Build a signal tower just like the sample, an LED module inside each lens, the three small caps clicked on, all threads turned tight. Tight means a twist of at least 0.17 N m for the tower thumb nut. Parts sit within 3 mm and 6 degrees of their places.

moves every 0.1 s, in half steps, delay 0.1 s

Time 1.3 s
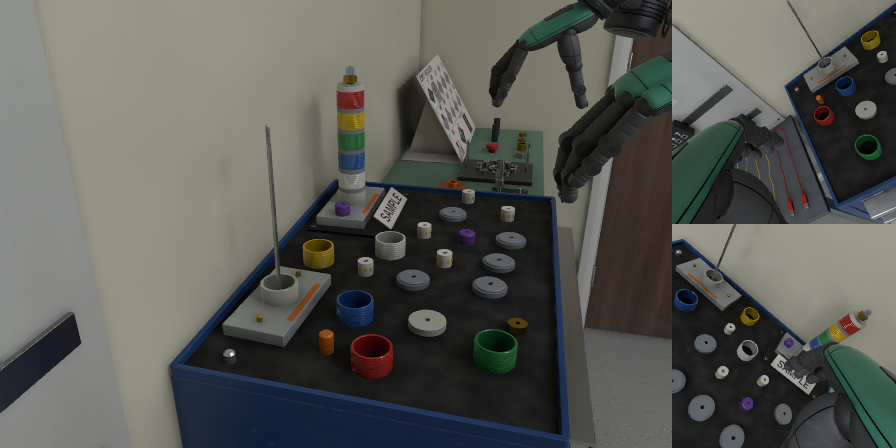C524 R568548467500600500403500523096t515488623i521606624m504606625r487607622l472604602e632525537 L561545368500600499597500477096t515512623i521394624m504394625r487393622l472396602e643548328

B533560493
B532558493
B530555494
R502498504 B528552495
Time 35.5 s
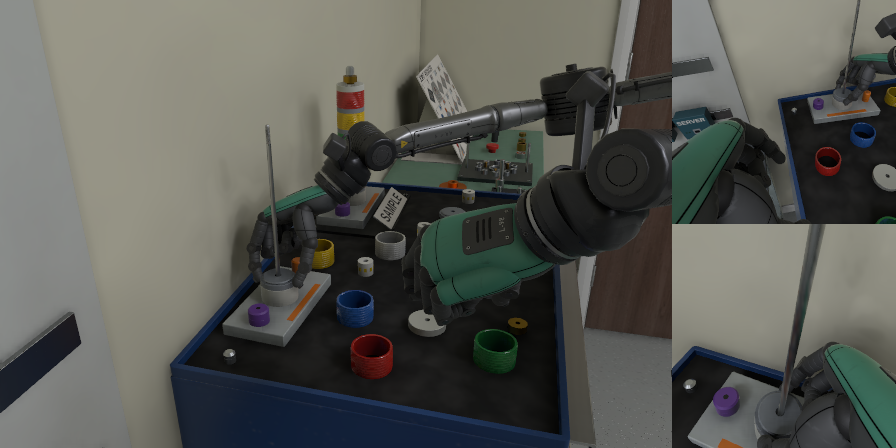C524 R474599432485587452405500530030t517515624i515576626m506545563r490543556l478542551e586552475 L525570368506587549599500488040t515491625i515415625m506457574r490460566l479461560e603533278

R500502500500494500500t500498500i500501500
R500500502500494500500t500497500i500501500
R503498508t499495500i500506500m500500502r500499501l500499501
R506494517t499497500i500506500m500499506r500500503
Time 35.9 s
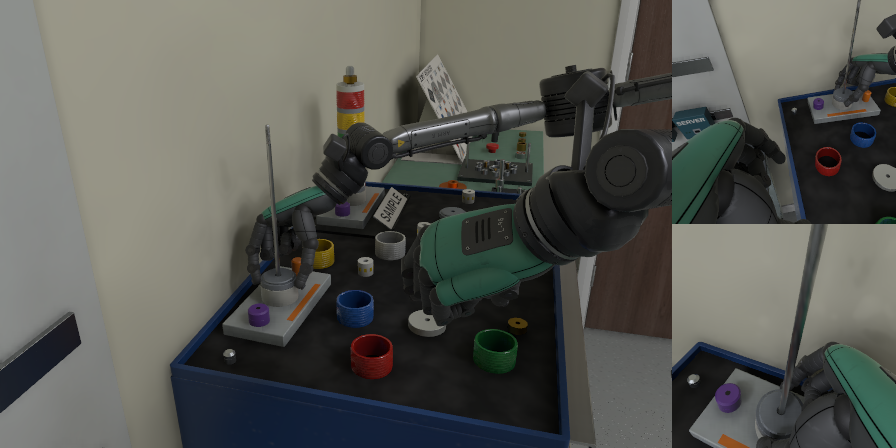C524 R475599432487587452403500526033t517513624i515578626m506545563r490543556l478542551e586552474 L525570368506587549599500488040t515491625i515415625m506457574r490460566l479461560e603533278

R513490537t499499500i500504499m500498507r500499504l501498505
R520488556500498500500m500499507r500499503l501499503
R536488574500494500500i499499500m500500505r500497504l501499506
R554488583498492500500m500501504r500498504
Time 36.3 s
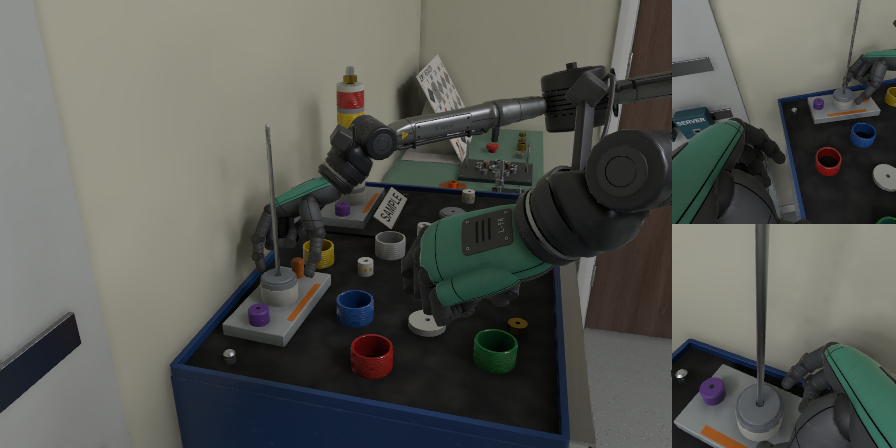C524 R477598440487587452403500525037t516511624i515583625m506543570r490542560l478540555e589552482 L525570367506587549599500488040t515491625i515415625m506457574r490460566l479461560e603533278

R568492582498492500500i500499500r500498503
R579496572500490500500r500500502l500500502
R579500562500490498500r500500502
R572502553500492498500
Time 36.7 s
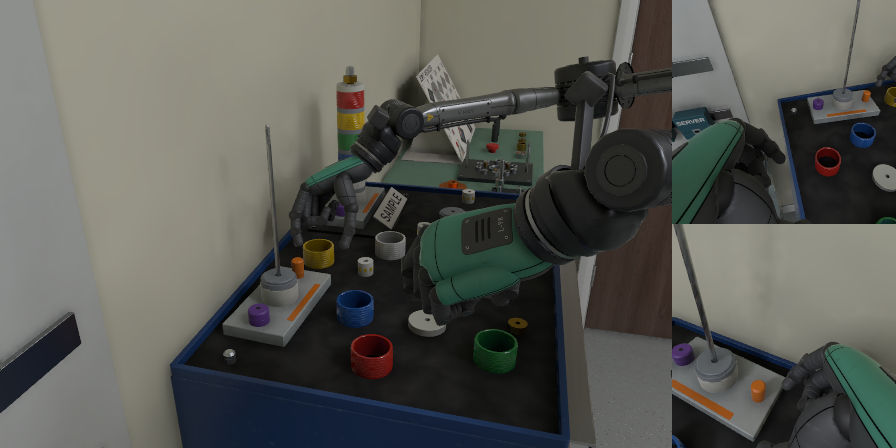C524 R491596457489587451402499519037t516511624i515582625m506544574r490539564l479539559e602553502 L525570368506587549599500488040t515491625i515415625m506457574r490460566l479461560e603533278

R558504538500492498500
R540502527
R520502513
R506500503
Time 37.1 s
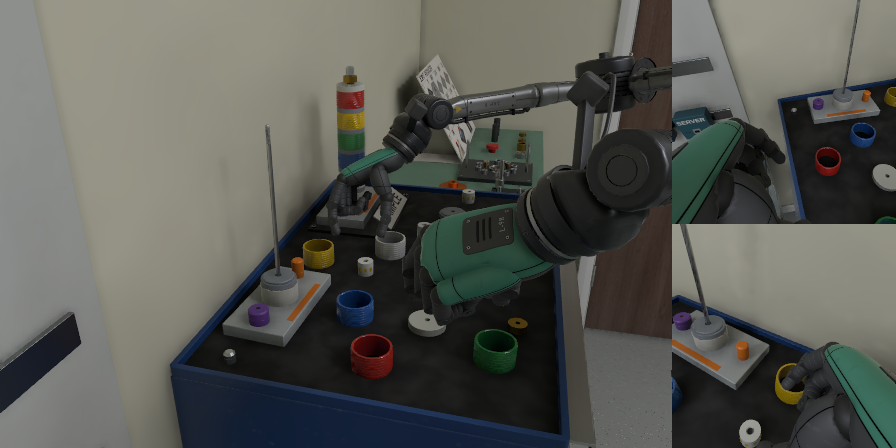C524 R504597466492587451401499515037t516511624i515582625m506544574r490540566l478539560e613553512 L525570368506587549599500488040t515491625i515415625m506457574r490460566l479461560e603533278

hold
hold
R503522477t500503500i500497500
R506544459t500505500i500495500
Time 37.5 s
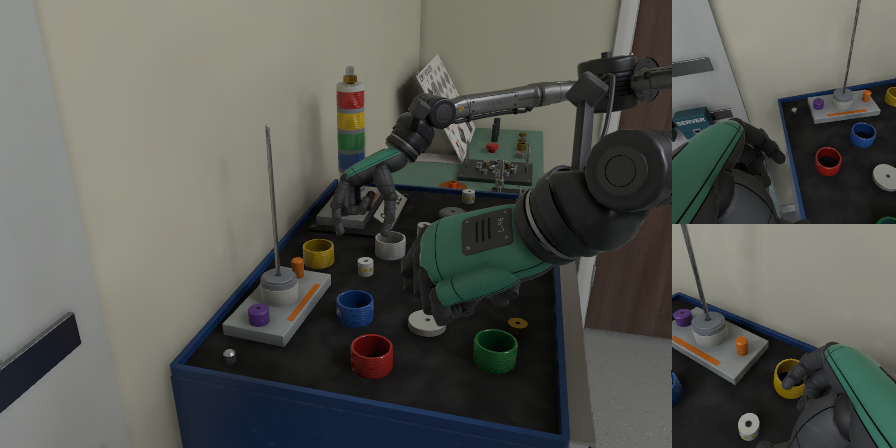C524 R505597466492587451401500515037t516511624i515582625m506544574r490540566l478539560e614553513 L525570368506587549599500488040t515491625i515415625m506457574r490460566l479461560e603533278

R504546459i500495500
R502536473t500504500i500495500
R500524486t499504500i500495500
R501516496t499504500i500495500
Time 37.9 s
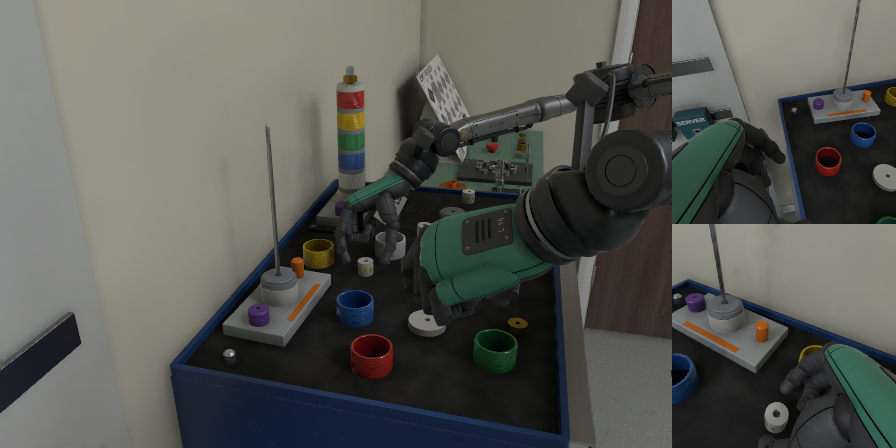C524 R505606458493587451401500515028t516516624i515575625m506544574r490540566l478539560e612557510 L525570368506587549599500488040t515491625i515415625m506457574r490460566l479461560e603533278

Rt500504500i500496500
R500502502t500504500i500496500
Rt500504500i500496500
Rt500504500i500496500
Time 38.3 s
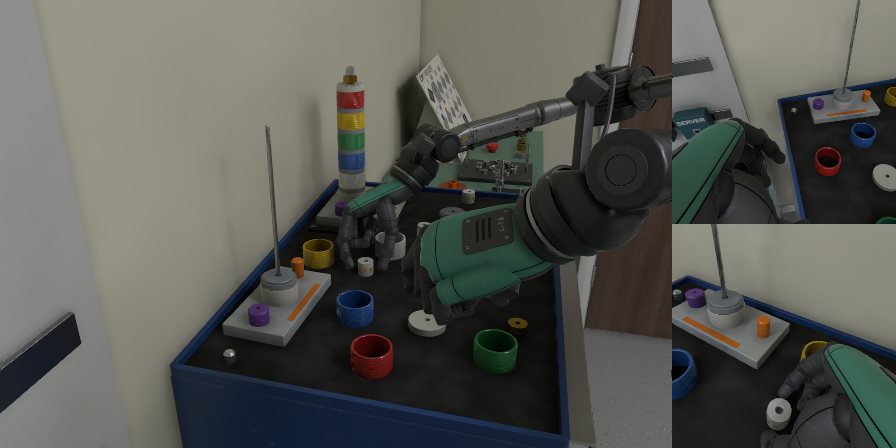C524 R505608458493587451401500515021t515521624i515570625m506544574r490540566l478539560e612558510 L525570368506587549599500488040t515491625i515415625m506457574r490460566l479461560e603533278

Rt500505500i500496500
Rt500505500i500496500
Rt500505500i500496500
Rt500505500i500495500
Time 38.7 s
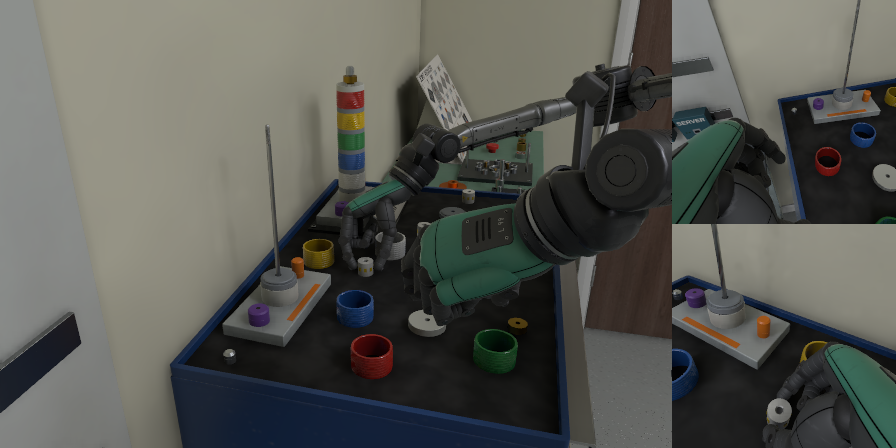C524 R505608458493587451401500515012t515527625i515565625m506544574r490540566l478539560e612558510 L525570368506587549599500488040t515491625i515415625m506457574r490460566l479461560e603533278

Rt500505500i500495500
Rt500504499i500496499r500501500
Rt500510497i501491497m500500497r500501498l501500497
Rt501514495i502486495r500500497
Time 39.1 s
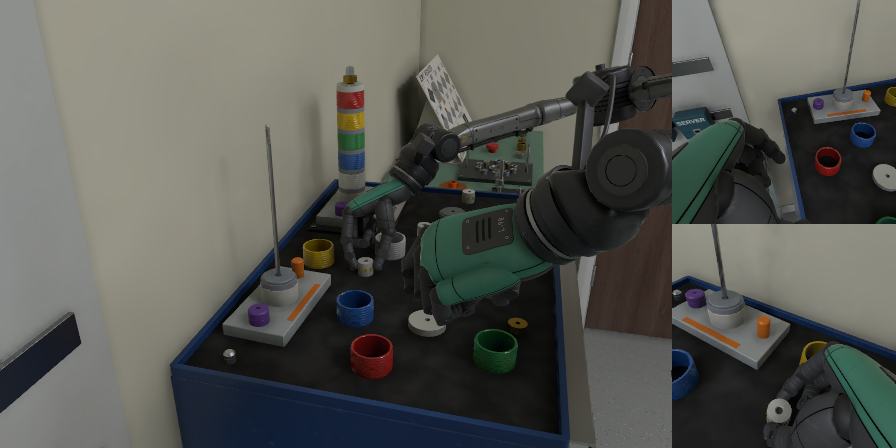C524 R505608458493587451401500515010t515529625i515563626m506544573r490540565l479539559e612558510 L525570368506587549599500488040t515491625i515415625m506457574r490460566l479461560e603533278

Rm500500497r500500497
Rt501515496i502486496m500500497r500500497l501500497
R500492500m500500497r500500497
R500478500m500500497r500500497l500500498
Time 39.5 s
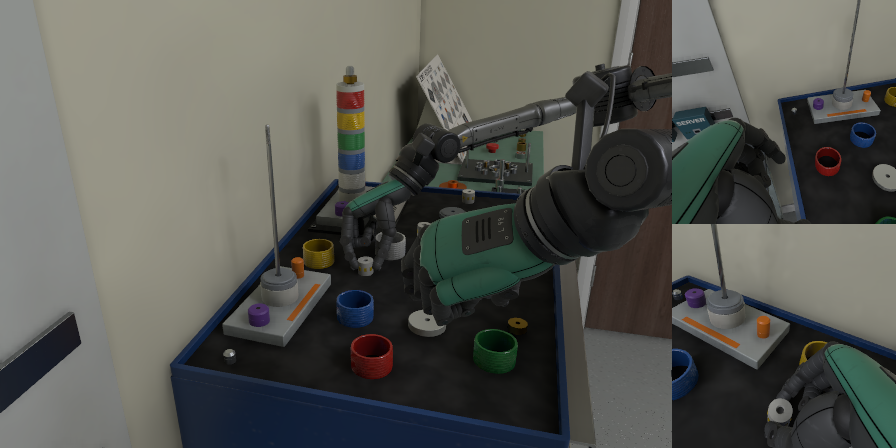C524 R505608458493587451401500515009t515530624i515563625m507544570r490540561l479539556e612558510 L525570368506587549599500488040t515491625i515415625m506457574r490460566l479461560e603533278

R498460498m500500497r500501497l500500498
R493442495
R483424492500502500500m500500497r500501498l500501498
R474412487500506500500
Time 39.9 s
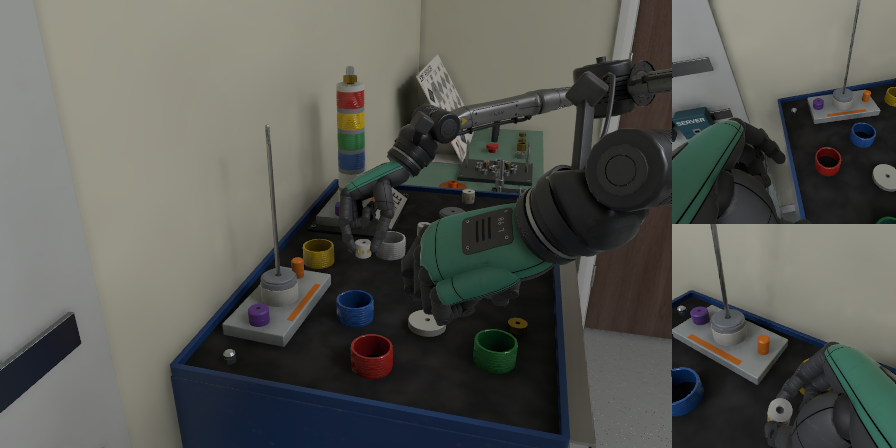C524 R504598458492587451401500515009t515530624i515563626m507544566r490541558l479539553e611555510 L525570368506587549599500488040t515491625i515415625m506457574r490460566l479461560e603533278

R467408482500508500500i502485495m500500497r500501498
R463408481500506500500
R461408481500506500500m500501498r500501499l500501499
R459408481500508500500
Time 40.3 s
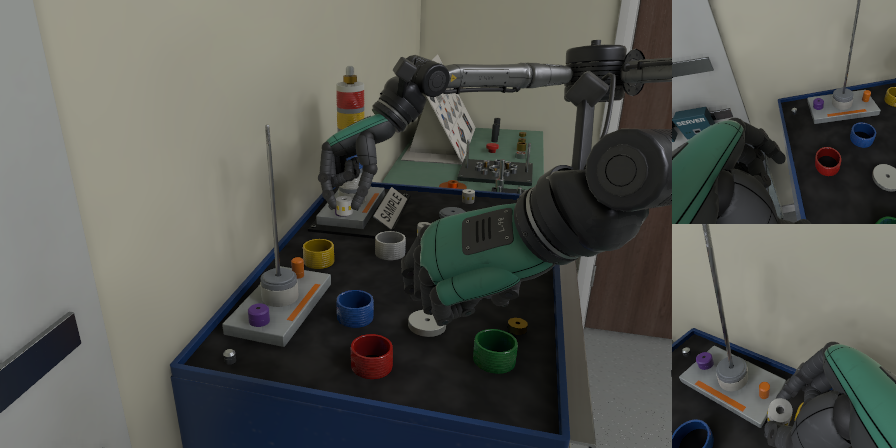C524 R497578454490587451402500520009t515530624i515563625m507544563r490542557l478540552e605548507 L525570368506587549599500488040t515491625i515415625m506457574r490460566l479461560e603533278

R459408479500508500500
R459408479502506500500
R459410479502506502500
R459412477500508502500
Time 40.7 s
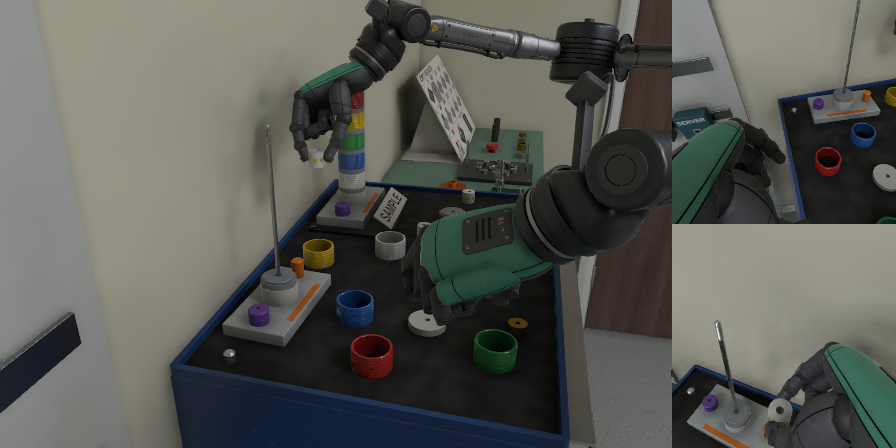C524 R488558450488587452403500525009t515530624i515563625m507545562r490542556l478541551e596538499 L525570368506587549599500488040t515491625i515415625m506457574r490460566l479461560e603533278

R460416473500508500500
R462424471500508500500
R468442470500506502500
R477470467502504502500
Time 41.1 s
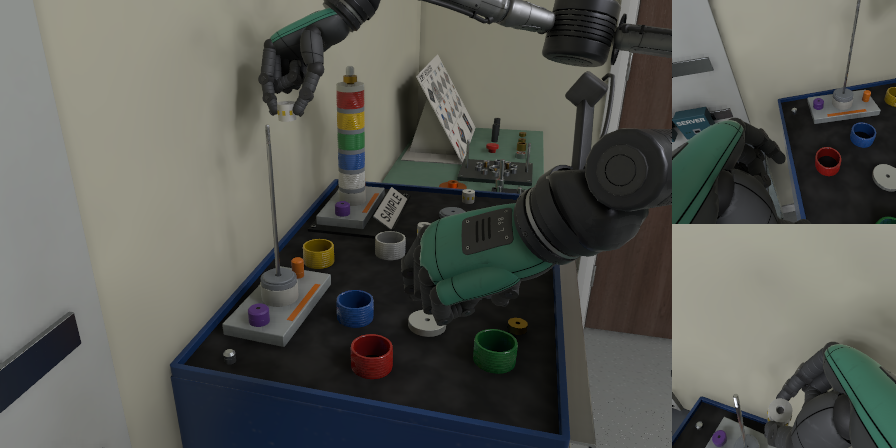C524 R478539443485587452405500530009t515530624i515563625m507545562r490542556l478541551e587525481 L525570368506587549599500488040t515491625i515415625m506457574r490460566l479461560e603533278

R486490472
R494498487
hold
R500500502498502500500
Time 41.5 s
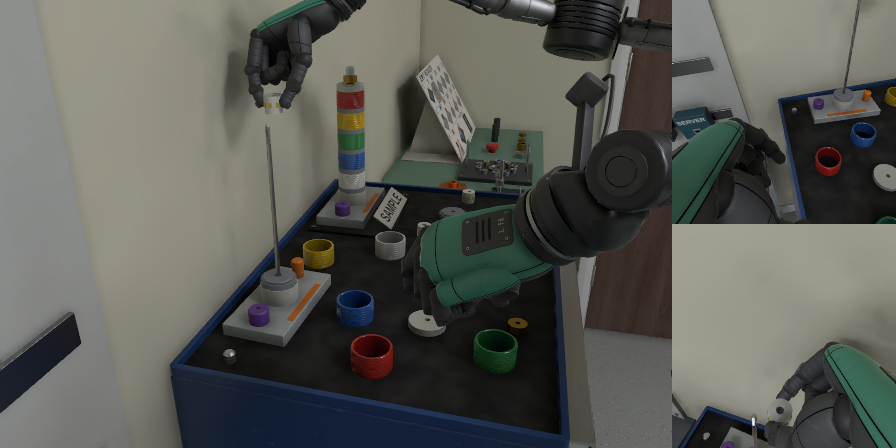C524 R477538439485587453405500531009t515530624i515563625m507545562r490542556l478541551e586524477 L525570367506587549599500488040t515491625i515415625m506457574r490460566l479461560e603533278

hold
hold
R498500482
R493502467
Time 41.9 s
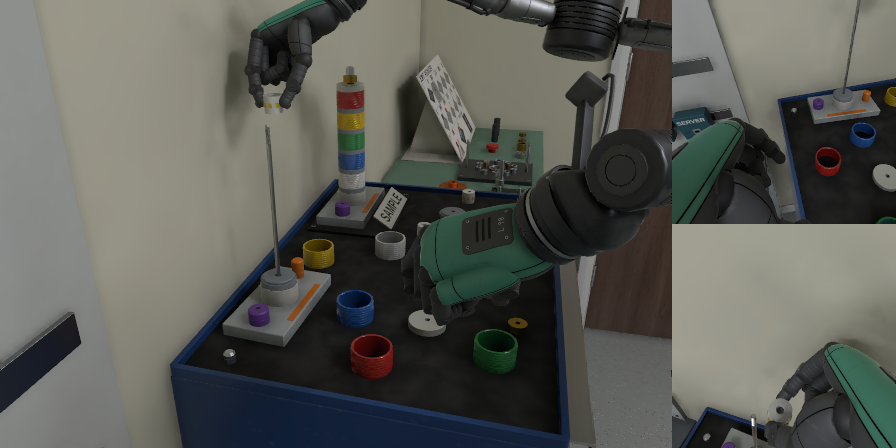C524 R476538439484586452405500532009t515530624i515563625m507545562r490542556l478541551e586524477 L525570368506587549599500488040t515491625i515415625m506457574r490460566l479461560e603533278

R493504467
R495506476
R496508486
R499508496
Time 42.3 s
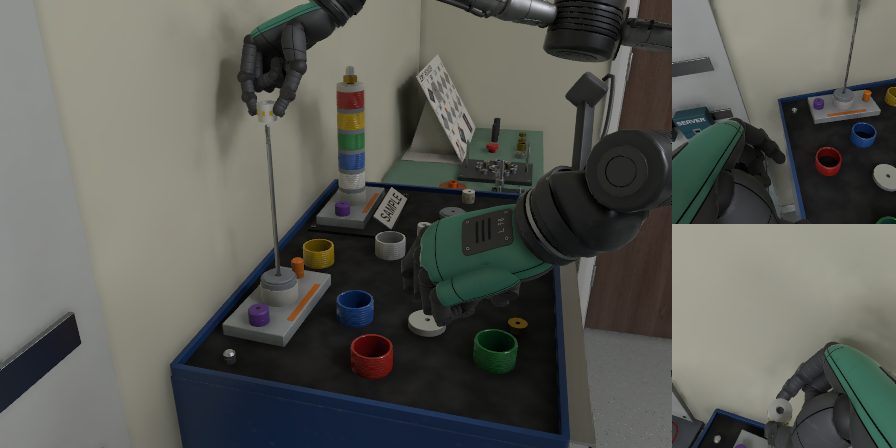C524 R475539432484587452405500532009t515530624i515563625m507545562r490542556l478541551e585523472 L525570367506587549599500488040t515491625i515415625m506457574r490460566l479461560e603533278

R500512498
R500514500
R502510500
hold
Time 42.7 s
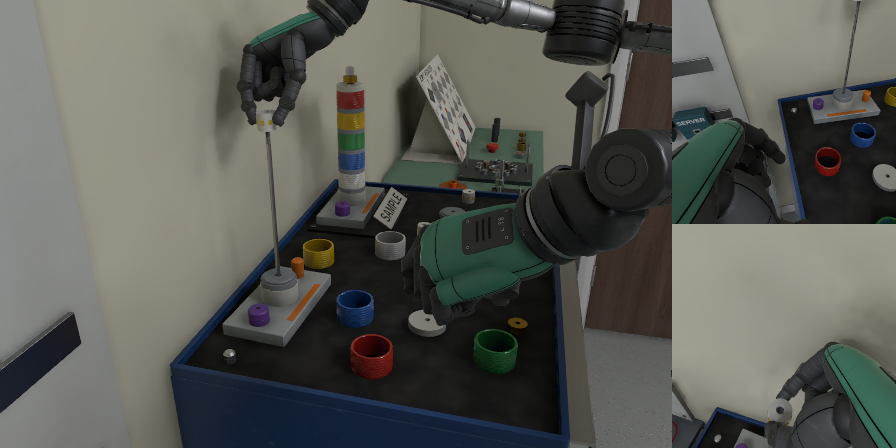C524 R475542432484586452405500532009t515530624i515563625m507545562r490542556l478541551e584525473 L525570368506587549599500488040t515491625i515415625m506457574r490460566l479461560e603533278

hold
hold
R500498500
R500502500
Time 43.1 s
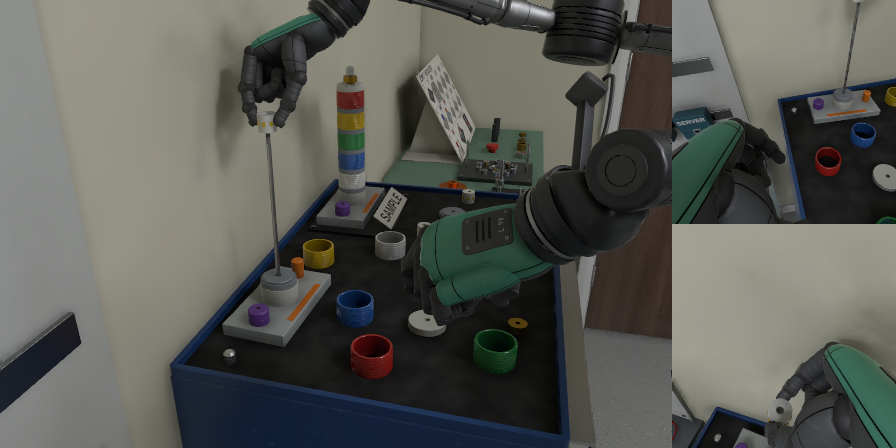C524 R475542432484587452405500532009t515530624i515563625m507545562r490542556l478541551e584525473 L525570368506587549599500488040t515491625i515415625m506457574r490460566l479461560e603533278

R500522500
R500546502
R500568502
R500582500
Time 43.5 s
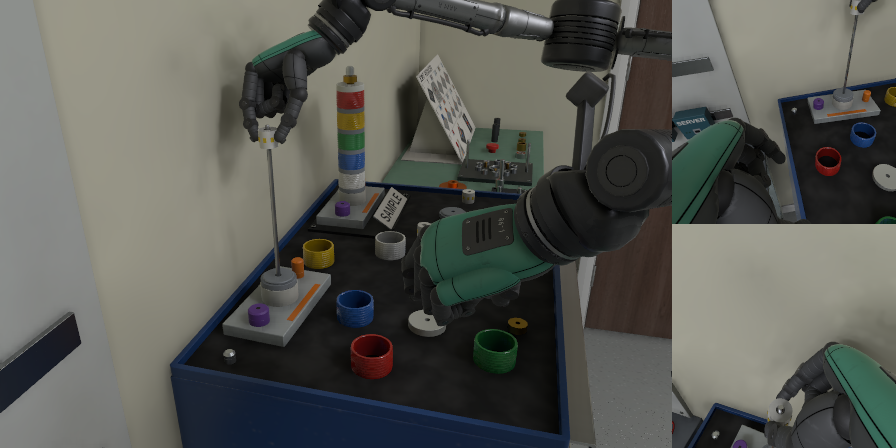C524 R475549432484587453405500532009t515530624i515563625m507545562r490542556l478541551e585528474 L525570368506587549599500488040t515491625i515415625m506457574r490460566l479461560e603533278

R500588500
R500588500
R500588500
R500588502
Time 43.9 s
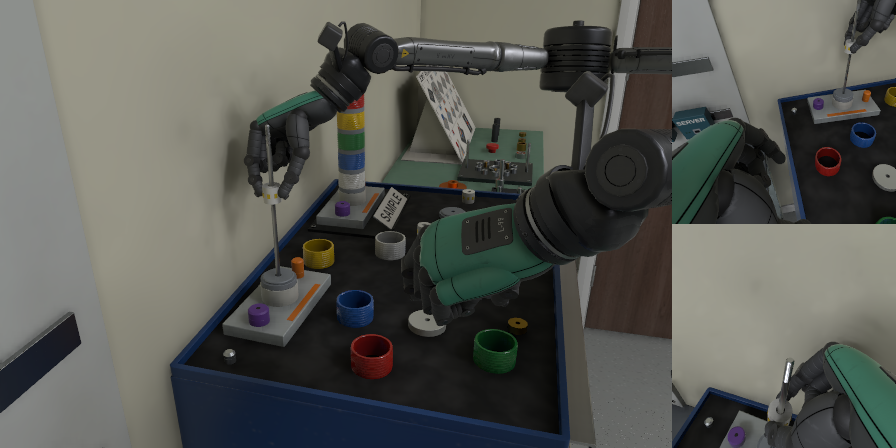C524 R475569432484587453405500532009t515530624i515563625m507545562r490542556l478541551e585537478 L525570368506587549599500488040t515491625i515415625m506457574r490460566l479461560e603533278

R502588500
R502586500
R500570500
R500550500
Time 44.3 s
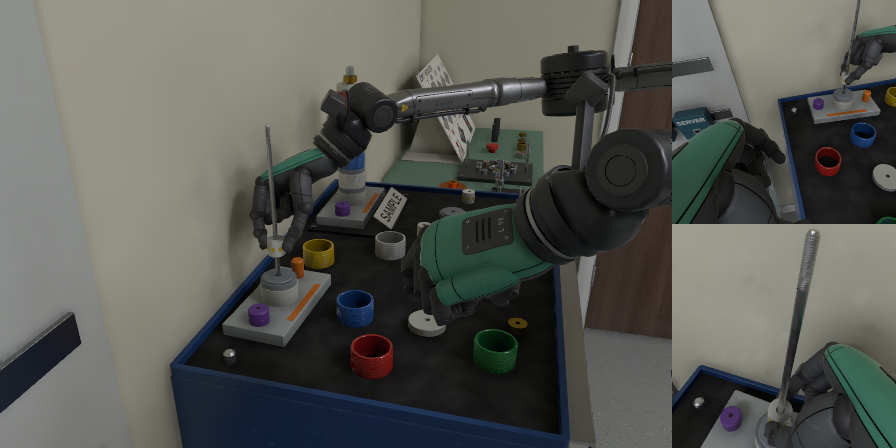C524 R475589433484587452405500532009t515530624i515563625m507545562r490542556l478541551e586547477 L525570368506587549599500488040t515491625i515415625m506457574r490460566l479461560e603533278

R500530500
R500518502
R500508502
hold
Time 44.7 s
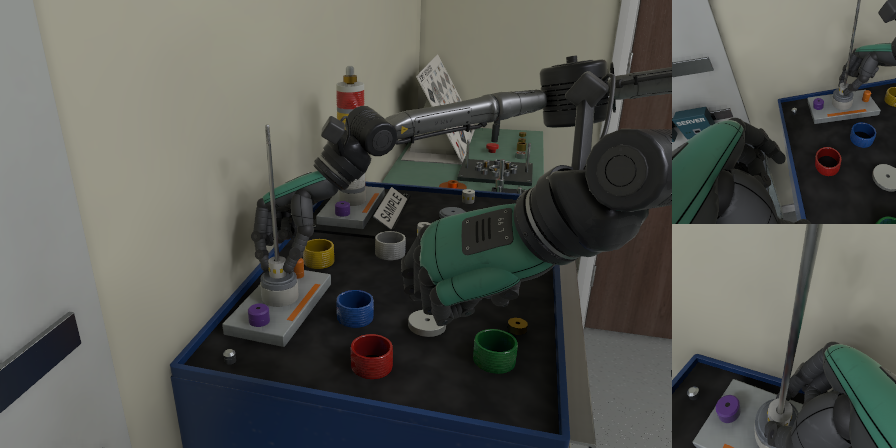C524 R475594433484587453405500532009t515530624i515563625m507545562r490542556l478541551e586549476 L525570368506587549599500488040t515491625i515415625m506457574r490460566l479461560e603533278

hold
R500500500500502500500t500507498i501492498
R500500500500504500500t500499500i500499500
R502500500500506500500i500501500
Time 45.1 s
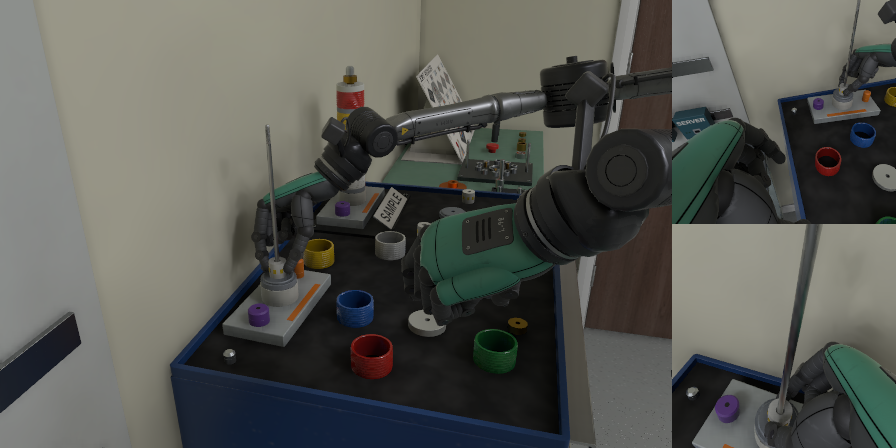C524 R475594433484587453406500533010t515529624i515563625m507545562r490542556l478541551e586549476 L525570368506587549599500488040t515491625i515415625m506457574r490460566l479461560e603533278

R502498500500506500500t500499500i500502500
R500498500500504500500t500499500i500502500
R500498502500504500500t500498500i500502500
R503498506500504500500t500492500i500508500m500499504r500500503l500499501
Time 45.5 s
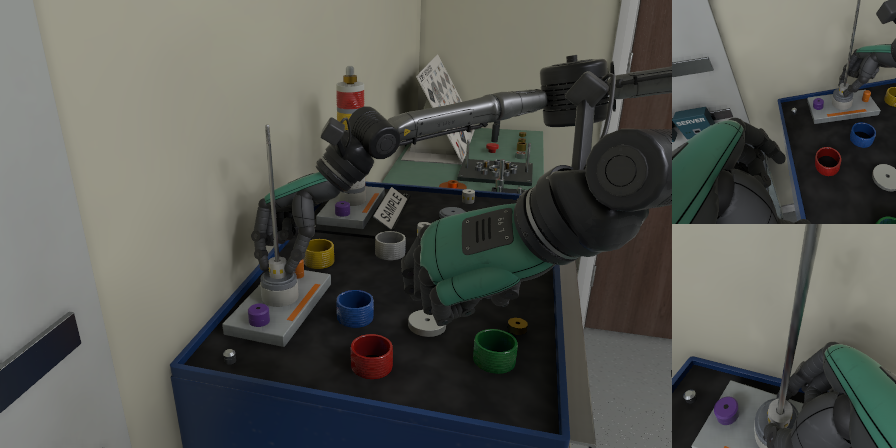C524 R475594433482587453407500536013t515527624i515565626m507545562r490542556l478541551e586549477 L525570368506587549599500488040t515491625i515415625m506457574r490460566l479461560e603533278

R506496515t500487500i500513500m500499506r500499504l501498505
R515492532t500484500i500517500m500500506r500497504
R525492551t500483500i500517500m499500506r500499505
R543496565500502500500m499500505r500500504l500500502
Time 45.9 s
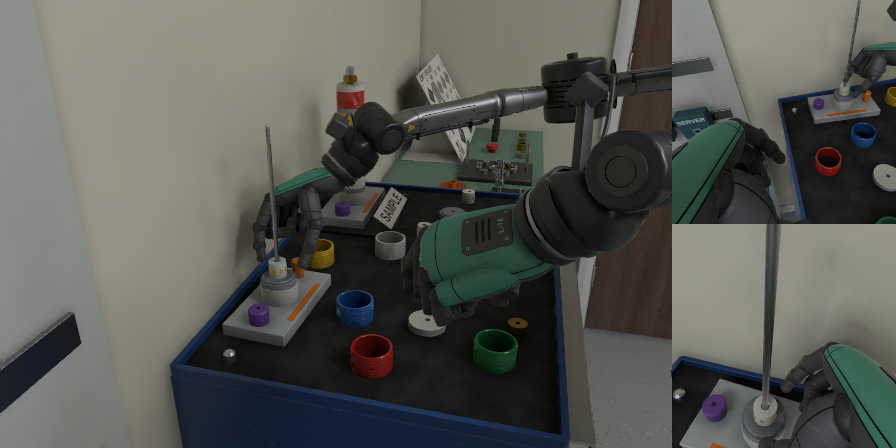C524 R478593439481587454407500538040t515509625i515584626m507544570r490540562l479539556e589549485 L525570367506587549599500488040t515491625i515415625m506457574r490460566l479461560e603533278

R558500573500504500500m500499504r500501503l500500502
R567504576500504500500m500499503r500500502
R571508575500504498500r500500502l500500502
R573510573500504498500
